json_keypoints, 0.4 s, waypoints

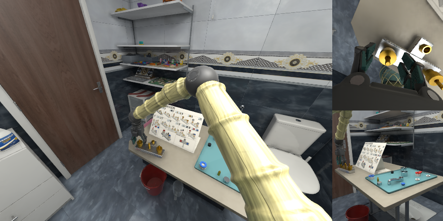R 745 201 68, 0 0 -100, -18 -98 0, 70. Base. Camera 141 0 703, 86 0 -51, 0 -100 0
{"arm": {"points": [745.5, 200.3, 188.2, 753.6, 245.3, 68.4, 737.1, 156.3, 68.1]}, "base": [0.0, 0.0, 0.000]}

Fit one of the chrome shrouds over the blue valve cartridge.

{"arm": {"points": [736.2, 157.6, 249.5, 744.4, 202.6, 129.6, 728.0, 113.6, 129.3]}}
